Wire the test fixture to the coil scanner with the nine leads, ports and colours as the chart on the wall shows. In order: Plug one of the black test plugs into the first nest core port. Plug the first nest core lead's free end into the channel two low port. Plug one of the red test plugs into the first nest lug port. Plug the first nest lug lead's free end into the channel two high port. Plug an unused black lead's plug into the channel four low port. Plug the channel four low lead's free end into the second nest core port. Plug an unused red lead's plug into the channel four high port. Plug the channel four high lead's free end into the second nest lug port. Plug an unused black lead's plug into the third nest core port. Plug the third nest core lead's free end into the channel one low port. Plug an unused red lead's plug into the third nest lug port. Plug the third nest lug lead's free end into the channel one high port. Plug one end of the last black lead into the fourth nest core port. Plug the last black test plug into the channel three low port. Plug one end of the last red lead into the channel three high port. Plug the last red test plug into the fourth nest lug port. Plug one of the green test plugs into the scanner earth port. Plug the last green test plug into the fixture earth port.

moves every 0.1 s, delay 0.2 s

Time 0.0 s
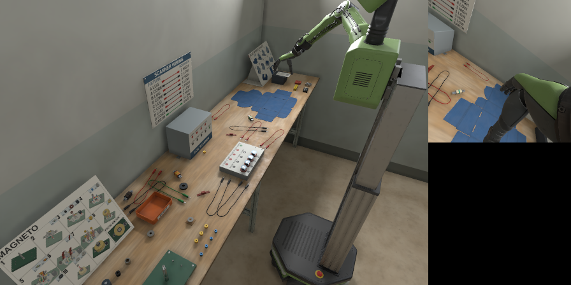C537 R611673684500600500413500549096t515488623i521606624m504606625r487607622e670574637

hold
Rm500498500
Ri498500500m500481499r500489501
Ri496500500m500456485r500458494
Ri495500500m502444462r502436467
Rm502458456r503448447
Ri498500500m502481468r502477456
Rr501496478
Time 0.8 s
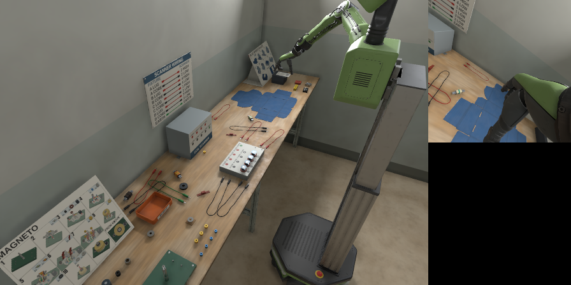C537 R611673684500600500413500549073t515488623i516605624m505548592r489543592e670574637

Rm500499494r500499493
Rt500501500i500499500m500500495r500500495
R506506498500501500500t500509501i499491501
R515516495501504501500t500513501i500488501
R524526490501506501500t500514500i500485496
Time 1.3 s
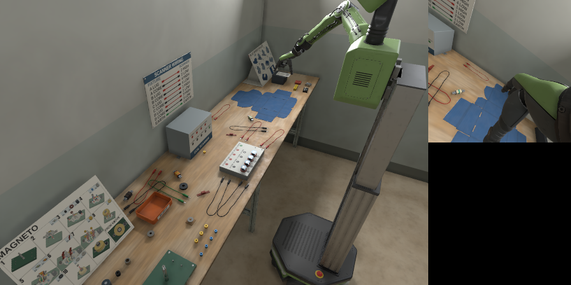C537 R612674684500600500413500550067t515490624i515602625m506543575r490540567e671575637

R531532485501508501500t500512494i500486490
R535535481502509501500t500513486i501486483
R535534477502509500500t501511484i501489487
R534533473502510499500t501510488i501490493
R533531470502511499500t501512494i501490498
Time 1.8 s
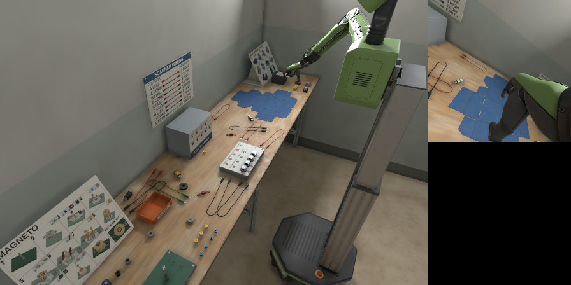C537 R628691675499600503422497562033t516513612i516578609m506543574r490540566e687586636

R532528468502511498500t501510498i501495500
R532526465502511496500t500504499i500495500
R532522463502512494500i500497500
R532518462503512493500t500499500
R532512464504512492500t500502500
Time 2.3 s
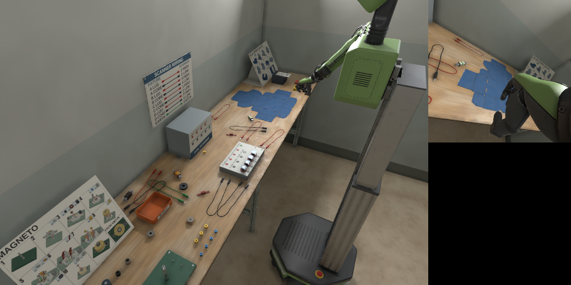C537 R647706658505600507437498578017t517523606i517568608m506543574r490540566e706601629

R531506467504512490500t501504500
R532501471504511488500t500501499i500498499
R531497475505510486500t500504499i501495498m500500498r500500498
R531492478506510485500t500501500i500498500m500501500r501500500
R531488480505509484500t500504499i500497499m500500499r500500499
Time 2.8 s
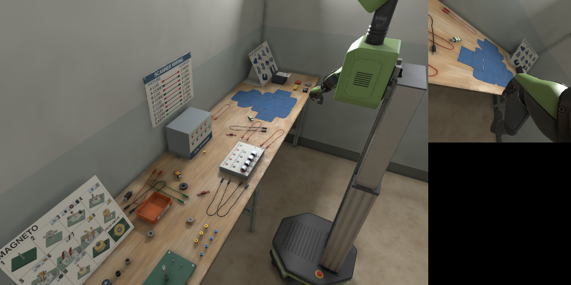C537 R664708641526596512455501589014t517526606i518565607m506543573r490540566e720613618

R531485482505508484500t500500501i499503501m500500502r500500501
R530482483505508484500
R527482485504507484500t500499501
R523483487504507486500i500501500
R518484490503506488500
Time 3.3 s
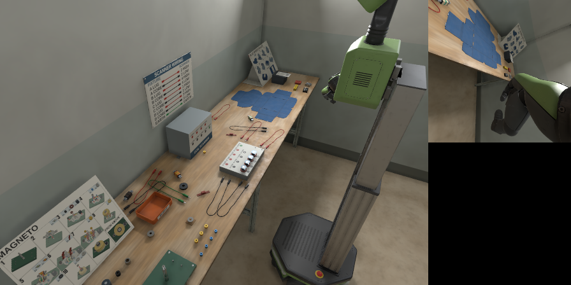C537 R682699632554583515470503595012t517528607i517567608m506543574r490540566e724616613

R514487492502504491500
R509492495501502494500
R504496498
hold
R500500500
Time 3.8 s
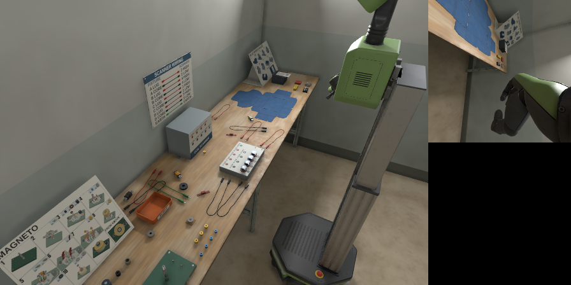C537 R689693628566574514476503597012t517528607i517567608m506543575r490540566e725618611

hold
B500500502
B500500507
B500500515
B500500522
B500500529
R499500500 B500500536
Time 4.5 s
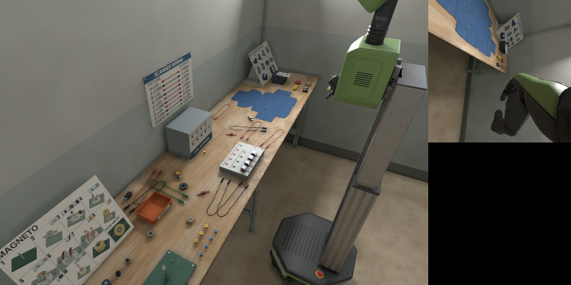C537 R685693629566574516473503596012t517528607i517567608m506543575r490540566e721618613

R499500500 B500500542
B500500548
R499499500 B500500554
B500500559
B500500564
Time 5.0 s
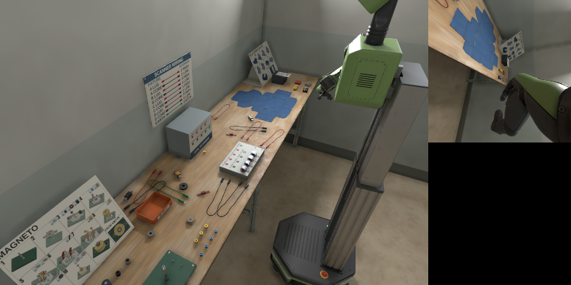C537 R666693631563574526459503591012t517528607i517567608m506543575r490540566e703619622

B500500568
B500500572
B500500576
R499500499 B500500579
B500500581
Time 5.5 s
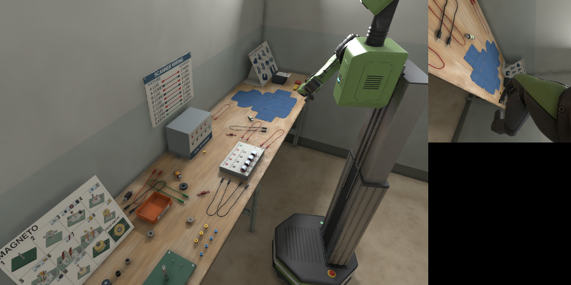C537 R635693629554574541437503578012t517528607i517567608m506543575r490540566e672619629

B500500582
B500500584
B500500584
B500500583
B500500582
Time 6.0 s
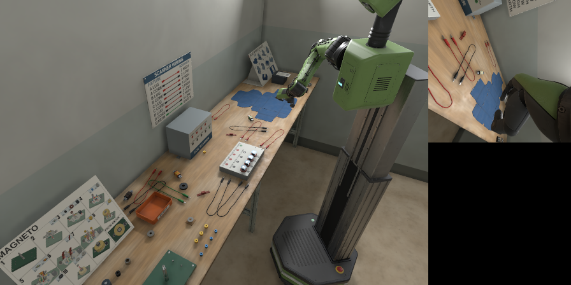C537 R599693614539574555416503554012t517528607i517567608m506543575r490540566e634619626

B500500581
B500500579
B500500575
B500500572
B500500568
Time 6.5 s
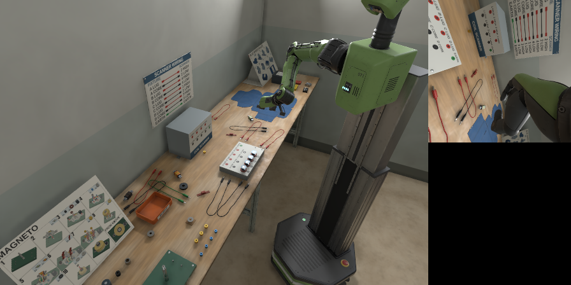C537 R570693591520574564404503526012t517528607i517567608m506543575r490540566e600619613

B500500564
B500500560
B500500554
R501500501 B500500548
B500500541
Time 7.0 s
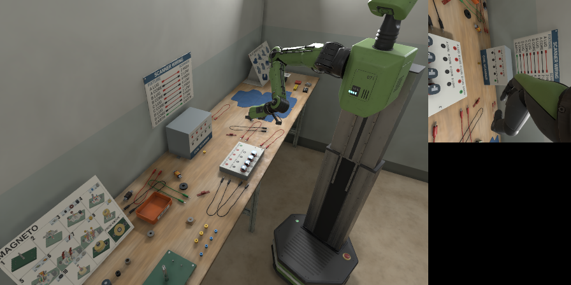C537 R552693566504574567400503502012t517528607i517567608m506543575r490540566e577619595

B500500535
B500500528
B500500521
B500500514
R501500501 B500500508
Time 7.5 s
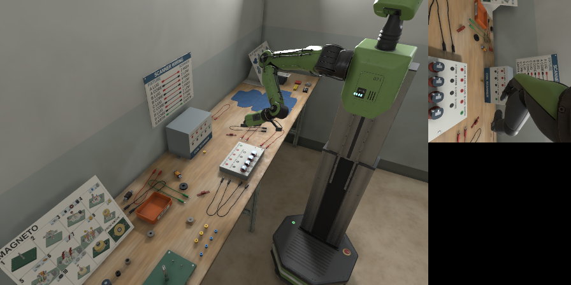C537 R546693550495574567401503488012t517528607i517567608m506543575r490540566e567619584

B504500502
B514500500
B527500499
B540500499
B550500499
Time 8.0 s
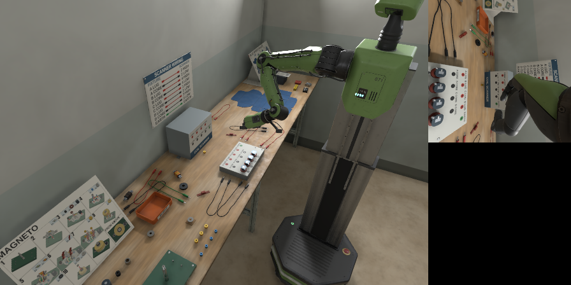C537 R543693546493574567401503486012t517528607i517567608m506543575r490540566e562618578

B557500500
B561500500
B560500499
B557500499
B550500500
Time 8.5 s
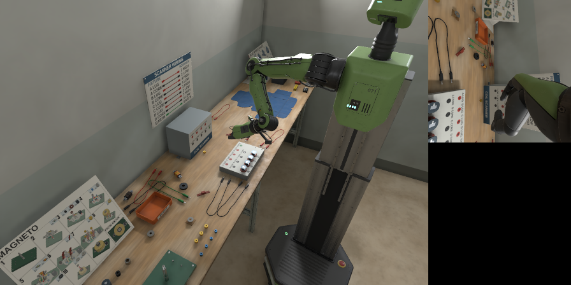C537 R526693521493574567401503486012t517528607i517567608m506543575r490540566e545618553

B541500500
B529500500
B516500500
B505500505
B500500518
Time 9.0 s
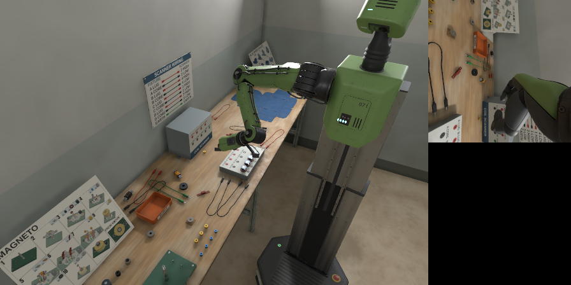C537 R512693502493573568401504486012t517528607i517567608m506543575r490540566e534618538

B499500533
R499500498 B499500538
R498500496 B500500530
hold
hold
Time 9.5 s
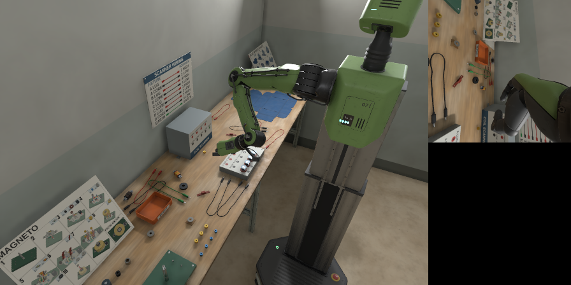C537 R509693492487574566403503477012t517528607i517567608m506543575r490540566e527618528

hold
R501500502
hold
hold
hold
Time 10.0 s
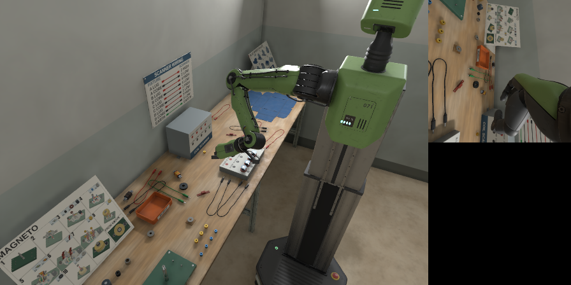C537 R509693491486574566403503476012t517528607i517567608m506543575r490540566e526618527

hold
hold
hold
hold
R500504499e500504500
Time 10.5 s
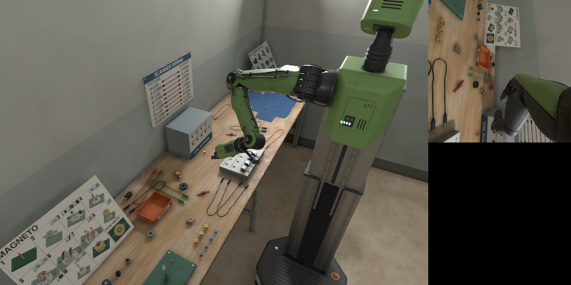C537 R509693491486574566403503476012t517528607i517567608m506543575r490540566e526618527

R500510500e500511500
R500517500e500517500
R501522500e501522501
R501527500e503525502
R501527499e503526502
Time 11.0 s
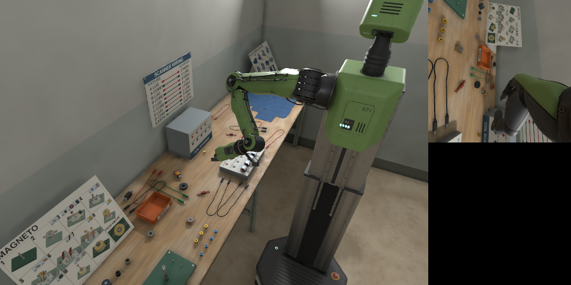C537 R509699491486574566403503476012t517528607i517567608m506543575r490540566e527625528

R501525499e502524501
R501523500e501522500
R501523500e501522500
R501522499e500522500
R501522499e500522500
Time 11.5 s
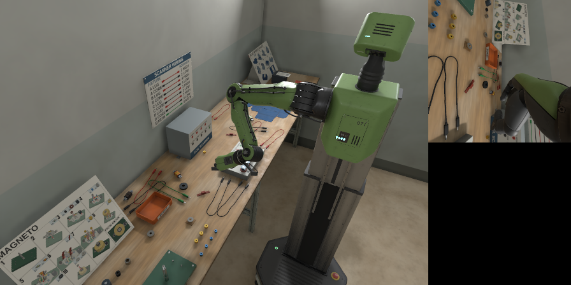C537 R509713491487574566403504477012t517528607i517567608m506543575r490540566e527638528

R500523499e500522500
R501524500e501523500
R501523500e501523500
R501522499e500522500
R501519499e498520499
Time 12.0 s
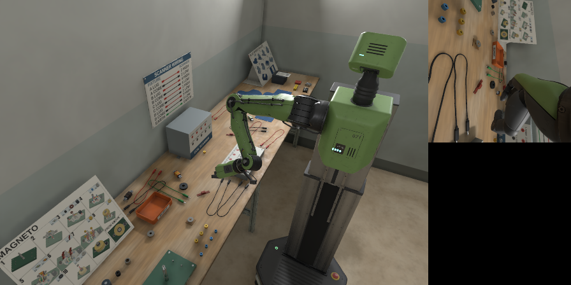C537 R509725491487574566403504477012t517528607i517567608m506543575r490540566e527651528

R501513499e497515499
R500507500e498508499
R500502500
hold
hold
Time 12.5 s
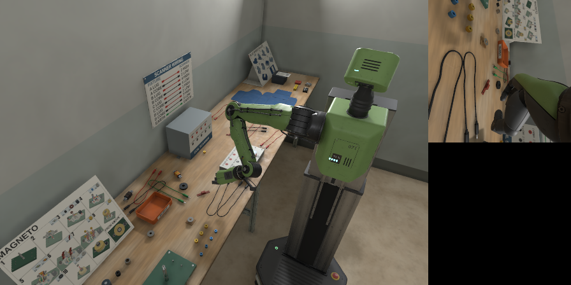C537 R509732491486574566403503476012t517528607i517567608m506543575r490540566e526657527

hold
R496504509501503502500
R491508519503507504500
R488509528505510506500
R488508533506512507500
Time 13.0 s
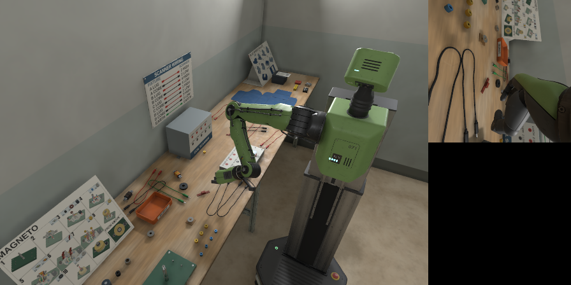C537 R507734495488572568402501481012t517528607i517567608m506543575r490540566e527657528

R489505534507512508500
R491503533507512507500
R495508528506511504500
R497514522503510501500
R498517514501507499500
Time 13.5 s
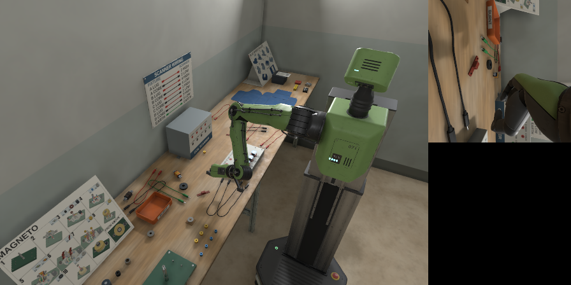C537 R502738512496562578401490503012t517528607i517567608m506543575r490540566e531661530

R499516507499504498500
R500510502
hold
hold
R500500500500500500500
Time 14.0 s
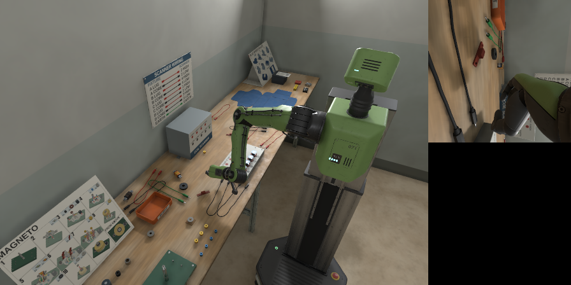C537 R502744517503562578401492510012t517528607i517567608m506543575r490540566e536666531

R500500500
Rt513506502i499507504m500500502r500500501
Rt536523500i499531510m499512532r500499516
Rt547541489i504558502m497556551r497525548
Rt536554475i507561490m498600529r493577547
Rt508556467i508544480m500598495r493598518
Rt490540473i507520485r496577488
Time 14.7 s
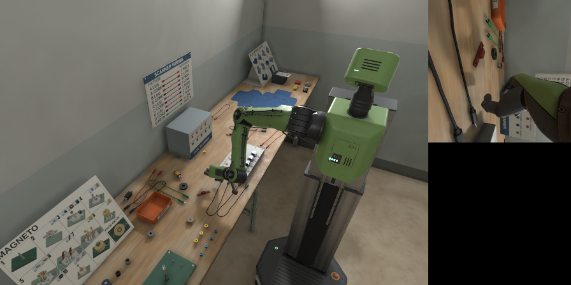C537 R502744517503562578401492510029t566564600i520622613m504594627r487563614e536666531

Rt493518485i504504496m501511492
Rt496501500i498488511m500492506r500510492
Rt497486510i491460526m499455521r500483510
Rt487472515i491429526m500413501r504430513
Rt476460510i495425514m502408464r507404481
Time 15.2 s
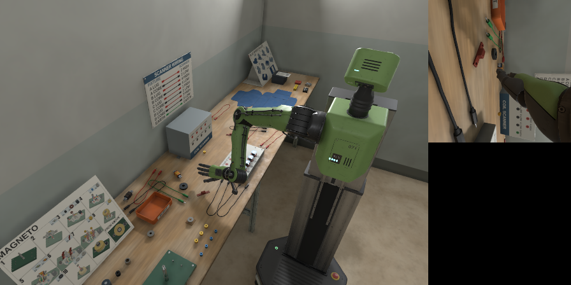C537 R502744517503562578401492510018t560598578i522627612m504635616r483637605e536666531

Rt468457497i500443500m502441453r506424454
Rt476469495i501473496r504468452
Rt486483496
Rt494494498m500499494r500500492
R502500498t498499498
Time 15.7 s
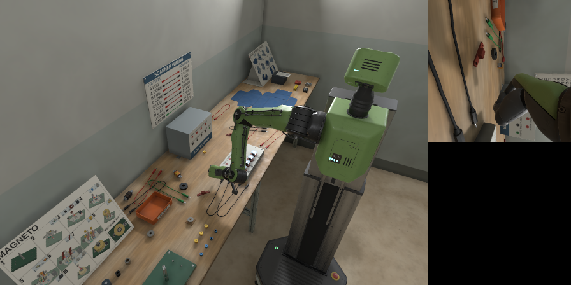C537 R502744517503562578401492510000t525546583i517551625m506544579r490540569e536666531

R512501492498500498500t498498499
R522502485496501495500t499499499i500499500
R526506485496502494500t499499499
R523510489496504494500t498500499
R514515495496504496500
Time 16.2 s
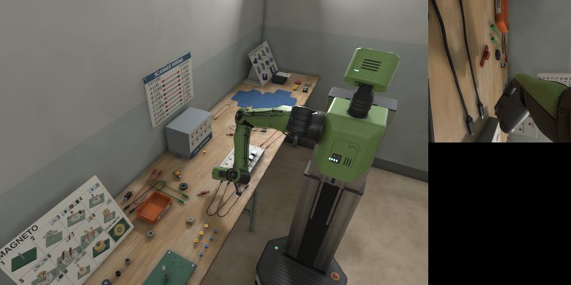C537 R510745512508565575401499512000t523544581i517548624m506543575r490540566e540670532

R505516499496502497500t499500500
R501511500
hold
hold
hold
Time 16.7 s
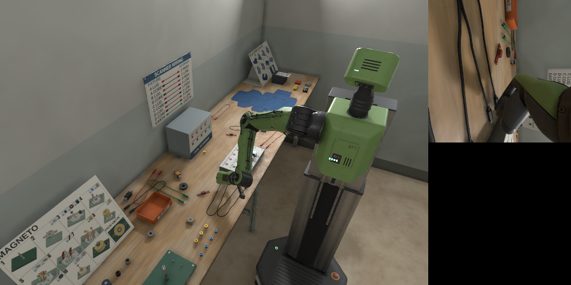C537 R514751510514569571401504515000t521544580i517548624m506543575r490540566e545675532

R500502500499500500500
R500505500
R500504501499501500500
R499501500
R493500502500499501500
R486500505501498502500
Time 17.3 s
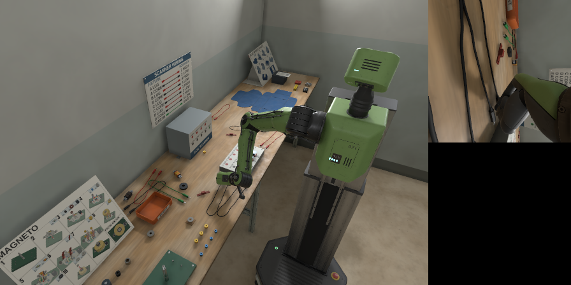C537 R514753510515569570401504516000t521544580i517548624m506543575r490540566e545675532

R485500506501499503500
R487500505501499502500
R488499504501499502500
R490498503500500503500
R495497501500500502500
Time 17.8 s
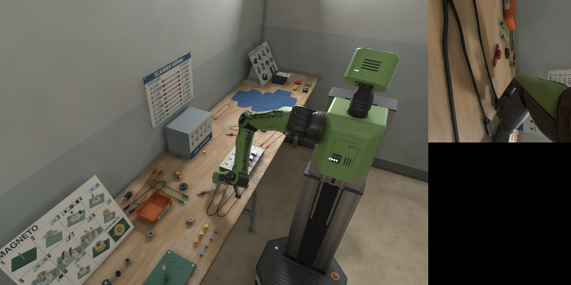C537 R507753513511569572401501514000t521544580i517548624m506543575r490540566e542673531

R500494500501499501500
R502487499502498502500
R502480500504498503500
R498476504506498504500
R493475507507498505500
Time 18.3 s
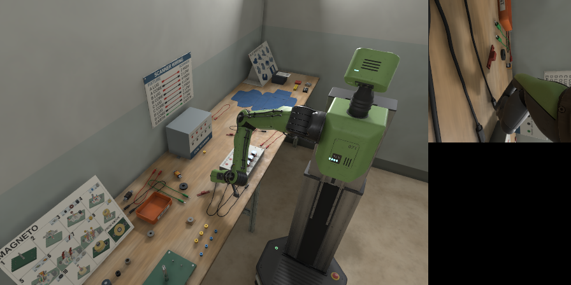C537 R505749513506568573401496512000t521544580i517548624m506543575r490540566e538669532

R492478507507498505500
R493482505506498504500
R496489503
hold
hold
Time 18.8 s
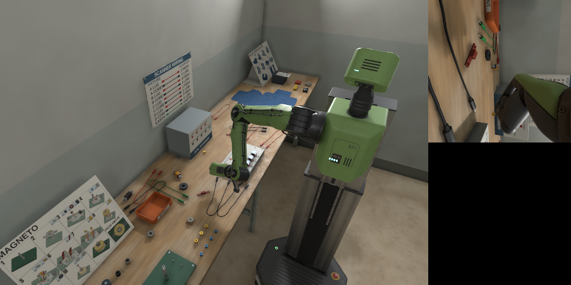C537 R502737516498559580401487507000t521544580i517548624m506543575r490540566e532661531

R500500500500500500500
Ri500501500
Rt500500508i499509503
Rt498492529i497528504
Rt496468542i498545502
Rt495449534i499544498
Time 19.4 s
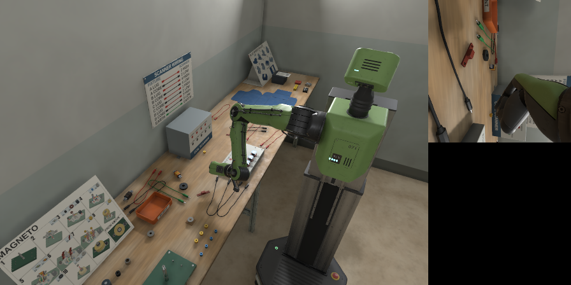C537 R502737516498559581401487507000t521544590i516558627m506543575r490540566e532661531

Rt496454516i500532495
Rt498471501
Rt499488498
hold
hold
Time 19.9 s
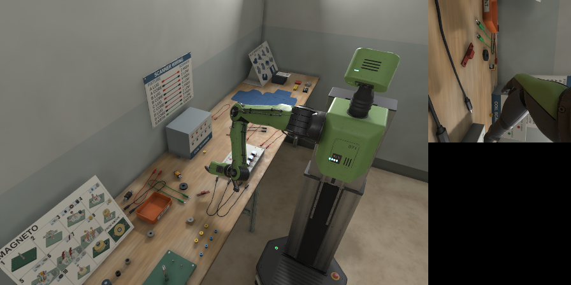C537 R502737516498559581401487507069t515490624i515605624m506543575r490540566e532661531

hold
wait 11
Rt500511502i500488502
R500500501t500516501i500483498
Rt500515499i500484496
Rt500510494i500488487
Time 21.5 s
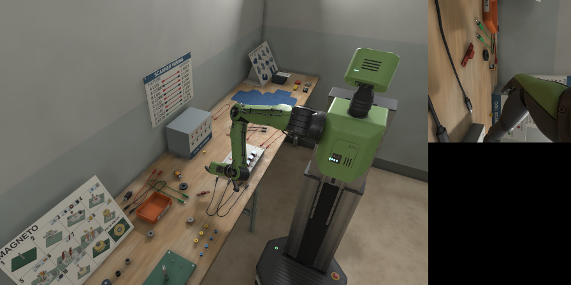C537 R502737517498559581401487507057t515497625i515594625m506543575r490540566e532661531

Rt500510488i501488485
Rt501511484i502489488
Rt501510487i502490494
Rt501512493i501491499
Rt501510498i501495500
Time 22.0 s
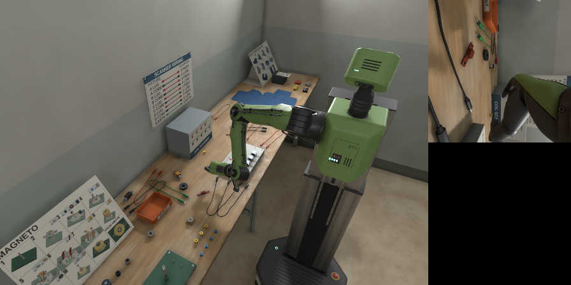C537 R502737517498559581401487507028t516515609i517574608m506543575r490540566e532661531

R500501500t500504499i500495500
Rt500501500
R500502500i500498500
R500502500500501500500t500503500
R500502500t500502500
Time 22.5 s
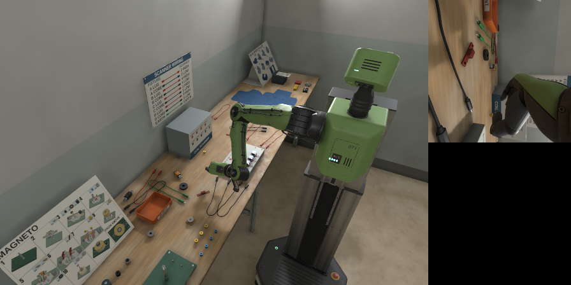C537 R502737517498559581401487507017t517523607i517567608m506543574r490540566e532661531

R501503500499500499500t500503499i500496499m500501499r500500499
R501503499t501502500i500499500m500501500
R500503500t500502499i500497499m500500499
R500504500499501499500t501501500i500501500m500500501
R500505500i500501500r500500501
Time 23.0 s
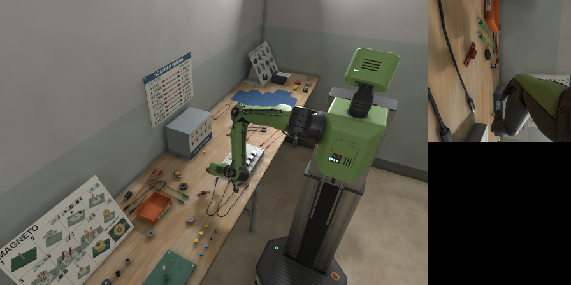C537 R502739517499560580401488508013t517527606i517565608m506544574r490540566e533662531

R500505500499501499500t500500501
R500506500
R500506500499500499500
R500507500498500498500
R500508499
